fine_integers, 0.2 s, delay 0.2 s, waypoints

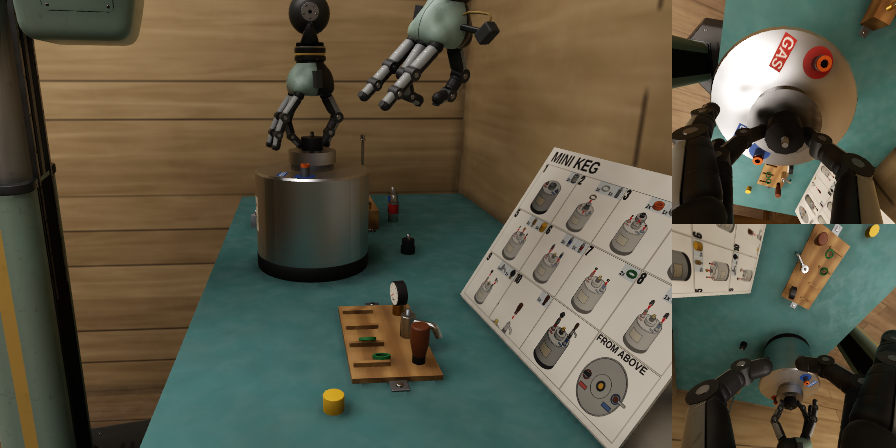R 533 -301 341, -8 20 -98, -94 -33 1, 23, tips 0 -21 129, 23 102 129, 0 19 131, -23 103 129. L 428 -8 258, 1 0 -100, 100 6 1, 37, tips 0 29 144, 23 -78 145, 0 -25 146, -23 -78 145. Base. Camera 178 -1038 388, 27 92 -28, 96 -28 0
53333,-30059,34089,-24552,17350,2777,2270,0,-2110,12932,2303,10231,12946,0,1931,13105,-2303,10265,12919,42823,-789,25817,21450,22854,113,3663,0,2896,14448,2303,-7846,14506,0,-2537,14586,-2303,-7777,14483,0,0,0

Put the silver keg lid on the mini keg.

53365,-30126,34027,-24520,17505,2624,2347,0,-2133,12936,2303,10262,12961,0,1971,13099,-2303,10212,13008,42858,-769,25650,28990,12066,150,2245,0,479,13562,2303,-7754,14495,0,865,13120,-2303,-7757,14490,36,-78,2
